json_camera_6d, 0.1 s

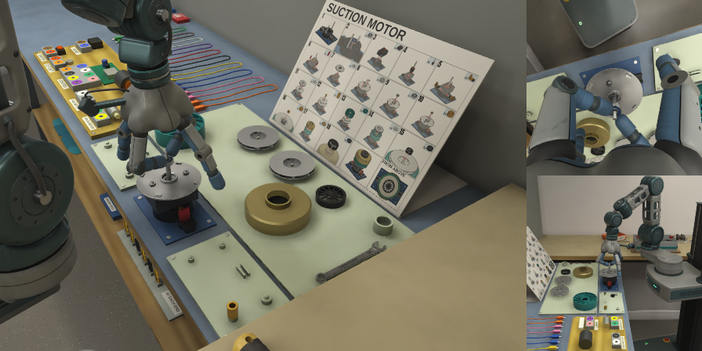R -160 -15 795, 4 79 61, 45 -56 69, 12, tips 0 -16 129, 97 0 155, 0 16 127, -97 0 156. Base. Camera 1349, 1 -81 -58
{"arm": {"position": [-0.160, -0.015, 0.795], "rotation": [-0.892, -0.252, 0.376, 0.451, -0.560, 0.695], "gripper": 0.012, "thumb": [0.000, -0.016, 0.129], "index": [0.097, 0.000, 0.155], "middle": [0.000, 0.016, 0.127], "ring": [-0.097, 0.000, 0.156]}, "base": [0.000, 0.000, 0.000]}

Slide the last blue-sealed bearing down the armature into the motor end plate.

{"arm": {"position": [-0.160, -0.009, 0.798], "rotation": [-0.892, -0.252, 0.375, 0.451, -0.561, 0.694], "gripper": 0.000, "thumb": [0.000, -0.008, 0.122], "index": [0.097, 0.000, 0.155], "middle": [0.000, 0.003, 0.115], "ring": [-0.098, 0.000, 0.155]}, "base": [0.000, 0.000, 0.000]}
